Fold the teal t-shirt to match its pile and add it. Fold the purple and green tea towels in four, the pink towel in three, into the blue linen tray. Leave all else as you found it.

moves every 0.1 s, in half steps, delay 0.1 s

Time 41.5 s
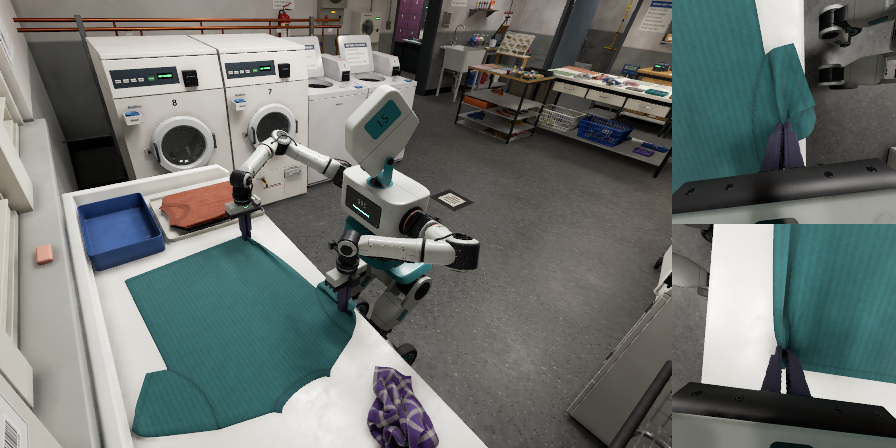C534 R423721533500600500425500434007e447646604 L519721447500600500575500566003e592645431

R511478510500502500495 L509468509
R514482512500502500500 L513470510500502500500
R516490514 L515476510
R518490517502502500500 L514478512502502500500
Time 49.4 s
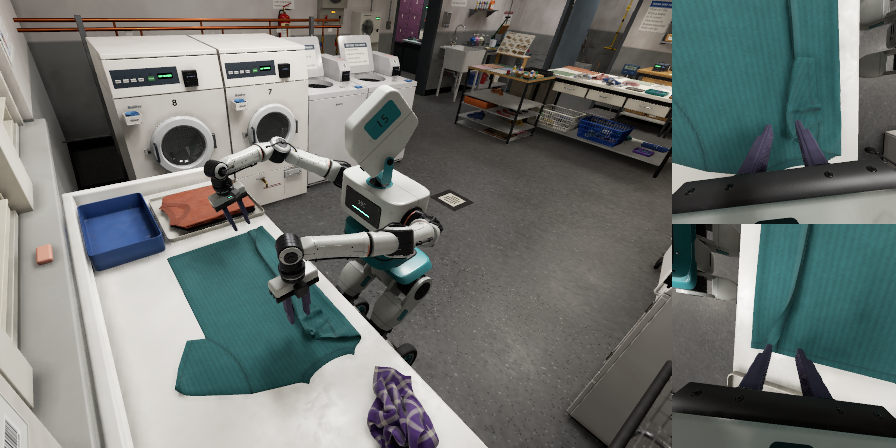C534 R419704532519597514422523441043e449646583 L486705423507600506580490560041e551646442

R478468483485500520500 L491468505493500507500
R480470485485500520500 L493472507495500507504
R485476490488500516500 L493476505495500507500
R491482493490500511500 L497484506497500506500
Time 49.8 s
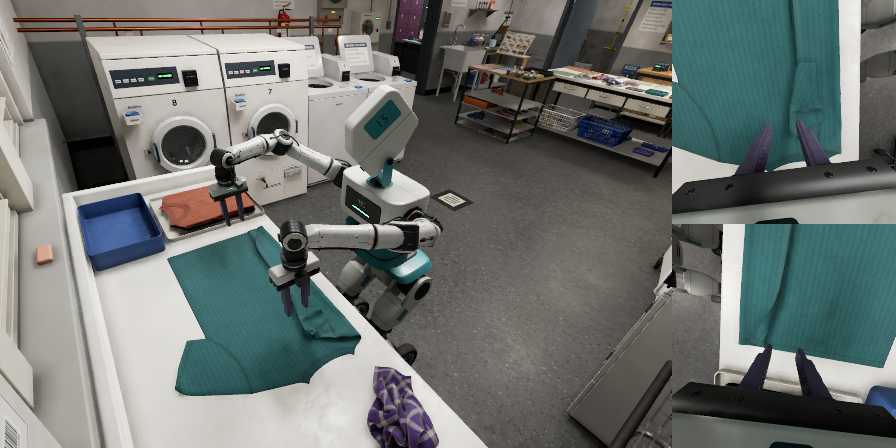C534 R414698529504600503420505440043e451640589 L484698425501600501580498560045e554642443

R495492495495500505500 L497492504
hold
R500500500 L500500500
hold
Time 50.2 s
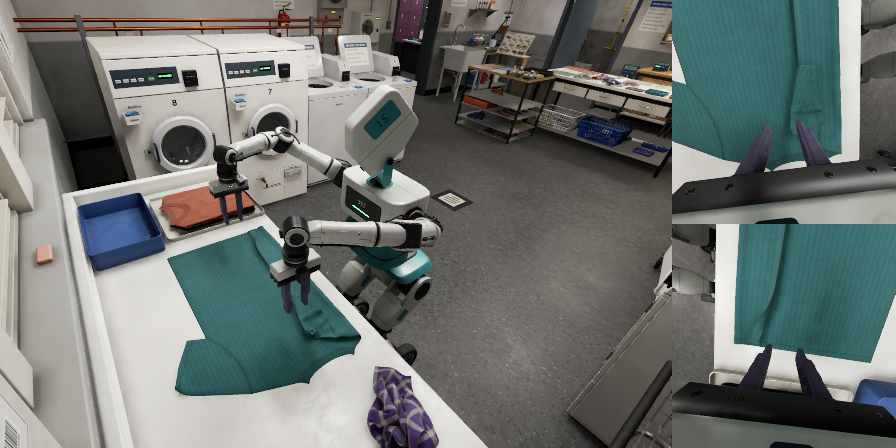C534 R413696528500600500420500440043e451638592 L484696425500600501580500560045e556640443

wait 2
B501500500
B508500500
B521500500
B535500499
L496504497 B547500499
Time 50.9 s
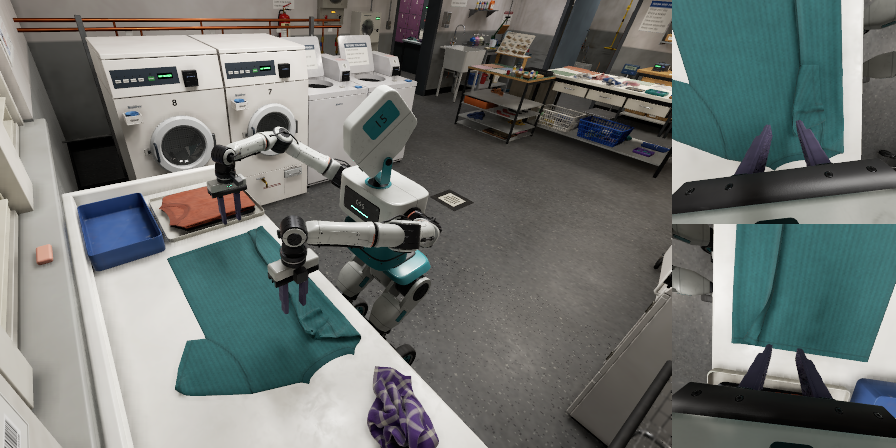C534 R412696527500600500420500440043e448638590 L482696424499600500580500560045e553640440

B555500500
B559500500
B558500500
B552500499
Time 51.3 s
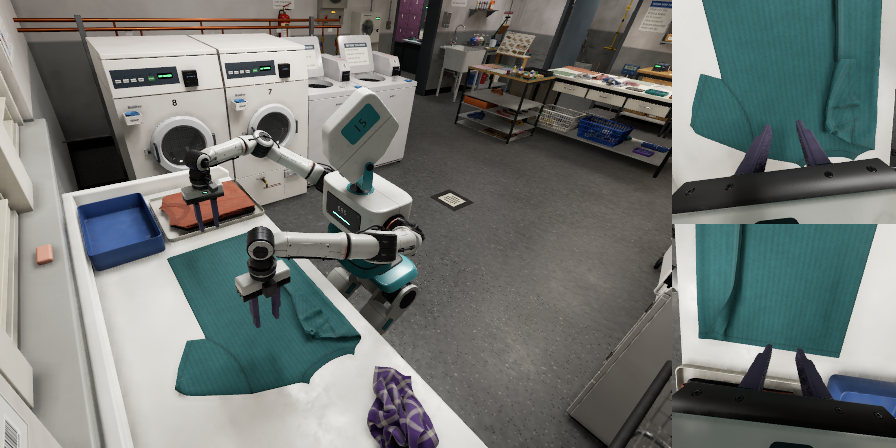C534 R395696514500600500420500440043e430638576 L465696411500600500580500560045e534640427

B543500499
B531500500
B516500500
hold
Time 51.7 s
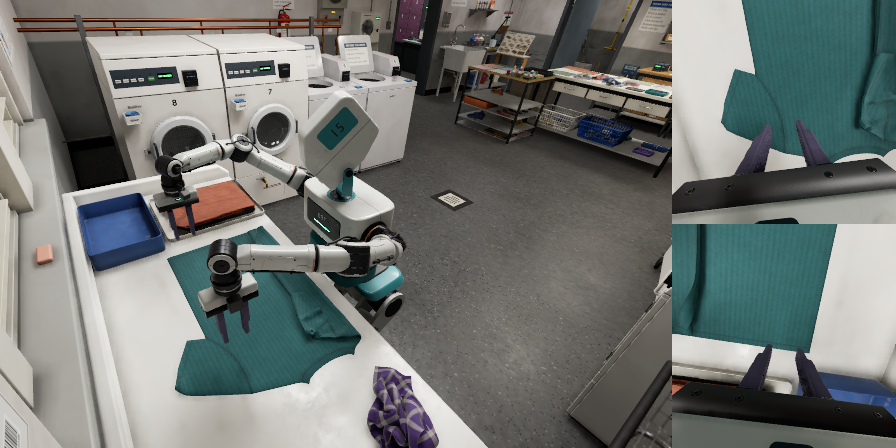C534 R376697501501600500420501440043e414638565 L446697398500600501580500560045e518640415

hold
hold
hold
hold
